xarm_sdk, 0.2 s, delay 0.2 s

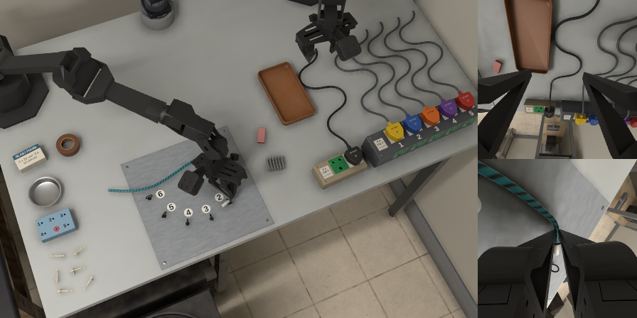R 601 -73 27, 51 8 -86, 78 38 50, 5. L 414 277 167, 8 0 -100, 0 100 0, 66. Camera 1040 -347 1359, -35 23 -91, 46 88 5
right.set_servo_cartesian([601.2, -73.0, 26.8, 149.8, 7.7, 111.9])
right.set_gripper_position(67)
left.set_servo_cartesian([413.7, 277.1, 167.3, -180.0, 4.6, 179.8])
left.set_gripper_position(847)

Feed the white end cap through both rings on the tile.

right.set_servo_cartesian([602.6, -73.1, 27.2, 148.6, 5.0, 105.9])
right.set_gripper_position(0)
left.set_servo_cartesian([413.8, 277.0, 167.3, -179.9, 4.6, 179.7])
